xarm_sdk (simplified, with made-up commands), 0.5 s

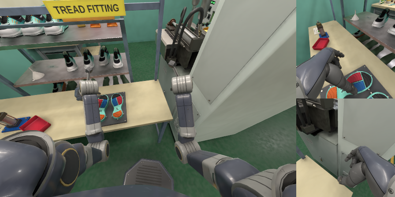R 545 -112 1075, 41 28 -87, 55 -83 -1, 32, tips 15 14 124, 15 80 126, 6 43 74, -10 40 66, -22 39 59. L 484 440 1013, 49 8 -87, 14 -99 -1, 72, tips 15 12 123, 15 -105 124, 6 -43 74, -10 -41 66, -22 -39 60. Base. Camera 108 10 1504, 61 7 -79, 12 -99 0
right.set_servo_cartesian([544.6, -112.4, 1074.7, -179.6, -30.1, 33.5])
right.set_gripper_position(287)
right.move_thumb(14.7, 14.1, 124.3)
right.move_index(15.1, 79.6, 125.6)
right.move_middle(6.3, 43.4, 74.1)
right.move_ring(-9.8, 39.9, 65.7)
right.move_little(-21.6, 38.9, 59.3)
left.set_servo_cartesian([484.4, 439.7, 1012.7, -179.5, -30.0, 7.8])
left.set_gripper_position(634)
left.move_thumb(15.1, 12.4, 122.9)
left.move_index(15.4, -105.1, 123.9)
left.move_middle(6.5, -43.2, 74.3)
left.move_ring(-10.1, -40.5, 65.8)
left.move_little(-21.7, -39.1, 59.7)
base.move(0.0, 0.0, 0.0)

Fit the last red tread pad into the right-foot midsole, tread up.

finish()
